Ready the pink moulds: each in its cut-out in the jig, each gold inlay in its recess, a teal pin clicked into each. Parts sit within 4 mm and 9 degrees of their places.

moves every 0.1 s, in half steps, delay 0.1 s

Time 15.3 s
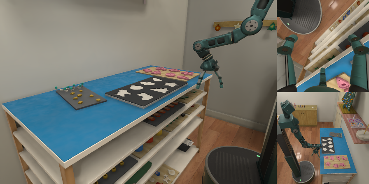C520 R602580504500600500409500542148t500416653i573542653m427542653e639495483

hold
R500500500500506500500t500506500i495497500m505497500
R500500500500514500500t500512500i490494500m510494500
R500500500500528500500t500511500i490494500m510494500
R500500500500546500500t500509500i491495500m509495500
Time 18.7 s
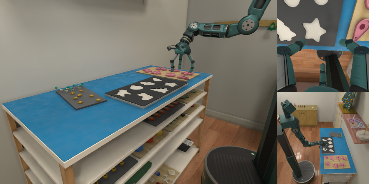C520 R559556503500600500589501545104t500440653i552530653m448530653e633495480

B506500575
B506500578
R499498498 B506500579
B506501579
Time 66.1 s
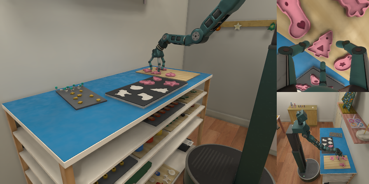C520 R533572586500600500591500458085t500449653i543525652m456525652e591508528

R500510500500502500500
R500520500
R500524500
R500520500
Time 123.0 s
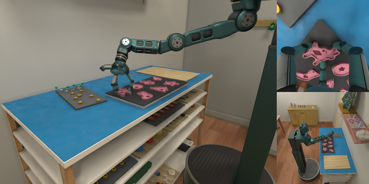C520 R471576469500600500545500589070t500457652i536521652m461523652e545514485

Rt500498500i502501500m499501500
Rt500497500i503502500m498501500
Rt500497500i503502500m498501500
Rt500495500i505503500m496502500
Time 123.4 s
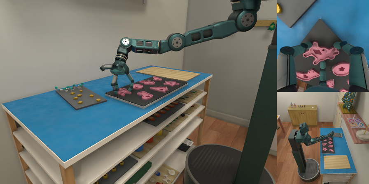C520 R471576469500600500545500590076t500455652i539522652m459524652e545514485

Rm498501500
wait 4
R500498500
hold
hold
hold
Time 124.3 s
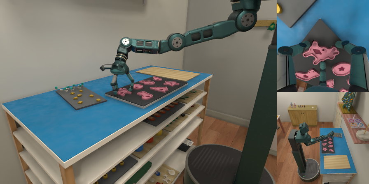C520 R471576469500600500545500590082t500451652i542524652m457525652e545514485

R500490500t500495500i505503500m496502500
R503478500t500489500i510506500m491505500
R511460501500502500500t500485500i514508500m487508500
R522446503500506500500t500483500i515509500m485509500
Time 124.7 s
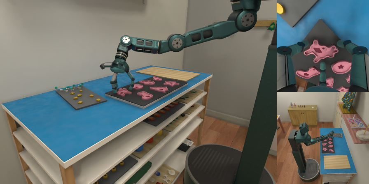C520 R472571469500600500545500589101t500441652i551529652m449529653e546518485

R542452505500510500500t500481500i516509500m484509500
R558466506499512498500t500483500i516509500m484509500
R569474507499514498500t500489501i513507500m487507500
R586484510502518499500t500494501
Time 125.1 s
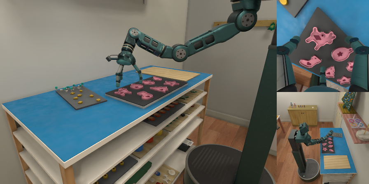C520 R483563471499600500553501585146t500419653i570541652m430541653e553532486

R601494510502522499500t500494500
R606498509500524497500t500497499
R601500510500522497500t500499499
R580502509500518497500
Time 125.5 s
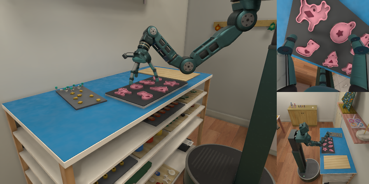C520 R505562473499600500566500575148t500415652i573542652m427542653e566549486

R551502504499512498500
R524500502
R508500501500502497500
hold
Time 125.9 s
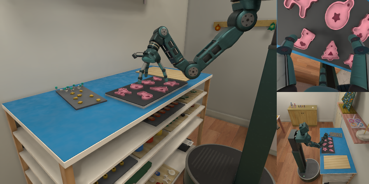C520 R513562474500600500570500571148t500416652i573542653m427542653e570553486

hold
hold
hold
B498500505
B496500512
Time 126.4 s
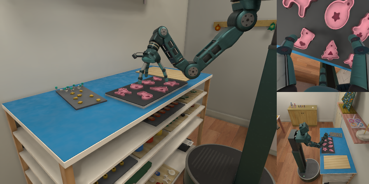C520 R513562473500600500570500571148t500416652i573542653m427542653e570553485

B493500521
B490500529
R500500497 B487500536
B485499543
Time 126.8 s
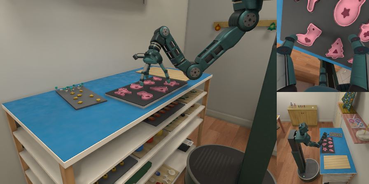C520 R515562462500600500565500576148t500416652i573542653m427542653e572552477

B483499549
B481499555
R502498499 B478499560
R502498499 B476499566
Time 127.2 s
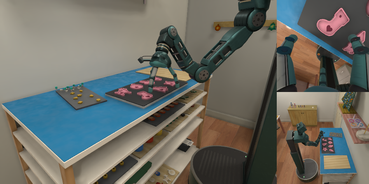C520 R525562438500600500553500585148t500416652i573542653m427542653e579552460

B475498571
R502500499500498500500 B474498575
B472498577
B472498579
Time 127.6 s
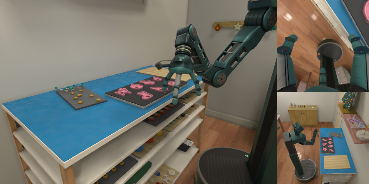C520 R544562407501600500532500595148t500416652i573542653m427542653e593552440

B471498583
B470497584
B470497584
B471497582
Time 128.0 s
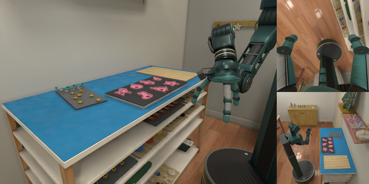C520 R574562378501600500507500600148t500416652i573542653m427542653e613552422

B471498579
B471498578
B472498578
B474498576
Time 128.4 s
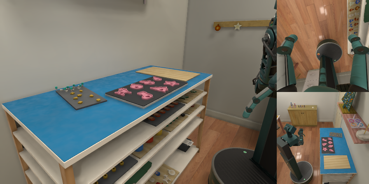C520 R610562357500600500483500599148t500416652i573542653m427542653e637552409

B475498571
B476498566
B478498561
B480498555
